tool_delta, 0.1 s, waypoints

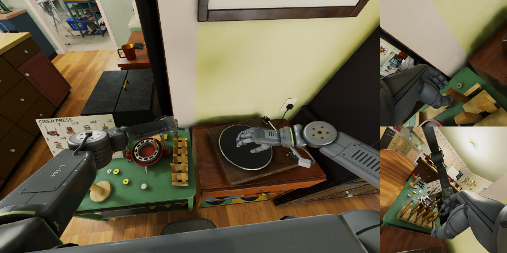R 206 446 254, -38 92 10, -89 -39 25, 49, tips 12 8 104, 17 69 105, 3 70 105, -11 70 102, -23 72 92. L -87 648 480, 0 100 1, 3 1 -100, 21, tips 12 -22 104, 20 -56 105, 5 -57 105, -9 -34 55, -18 -33 50. Base. Head -6 52. Camera 788, 0 78 62, 100 0 0

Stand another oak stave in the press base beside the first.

R500500500501501501499t500500500i500500500r500500500l500500500 L499499522500500500492t500497500i500505500m500505500r500500500l500500500 B500499500 E502500
